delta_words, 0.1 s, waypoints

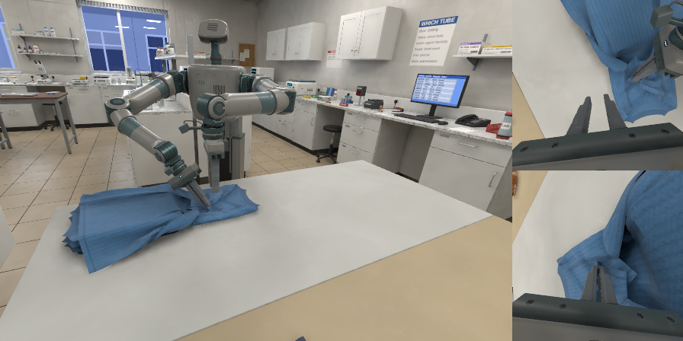R -185 522 883, 59 80 -12, -80 60 8, 6. L -124 369 742, 0 100 0, -30 0 95, 30. Base. Camera 555, 1 38 92, 100 -4 0

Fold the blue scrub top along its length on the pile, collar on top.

R left 1 down 3 tipaway 1 tipleft 1 open 2 L down 1 cw 1 B500500500
